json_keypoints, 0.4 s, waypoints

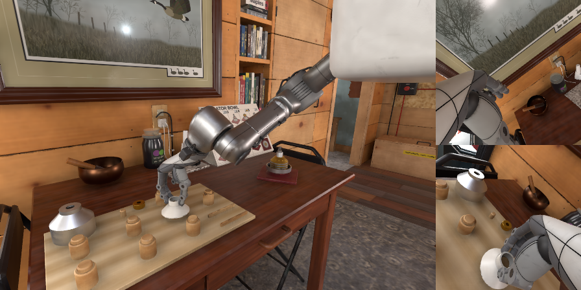R 510 82 63, -1 0 -100, 94 35 -1, 25, tips 15 30 134, 26 70 135, 7 72 135, -11 44 67. L 647 193 603, 0 0 -100, -100 0 0, 104, tips 9 10 133, 25 -112 135, 7 -113 135, -11 -113 131. Camera 25 315 351, 76 -60 -25, -62 -79 0
{"right": {"points": [510.8, 81.9, 183.2, 488.9, 73.7, 63.3, 531.2, 89.7, 63.1], "thumb": [15.1, 29.7, 133.9], "index": [25.9, 70.2, 135.3], "middle": [6.7, 72.0, 135.3], "ring": [-10.7, 43.5, 67.4]}, "left": {"points": [646.9, 193.5, 722.8, 584.8, 193.4, 603.0, 708.5, 193.4, 602.7], "thumb": [8.8, 9.9, 133.1], "index": [24.9, -112.5, 134.8], "middle": [6.5, -112.6, 135.3], "ring": [-11.4, -113.1, 131.3]}}

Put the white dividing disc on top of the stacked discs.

{"right": {"points": [511.5, 81.8, 189.8, 496.3, 76.1, 69.9, 525.0, 87.0, 69.7], "thumb": [16.7, 46.6, 129.6], "index": [24.8, 61.3, 133.6], "middle": [6.0, 63.0, 132.3], "ring": [-10.7, 44.6, 63.2]}, "left": {"points": [646.6, 193.5, 722.8, 584.7, 193.6, 602.9, 708.4, 193.5, 602.8]}}
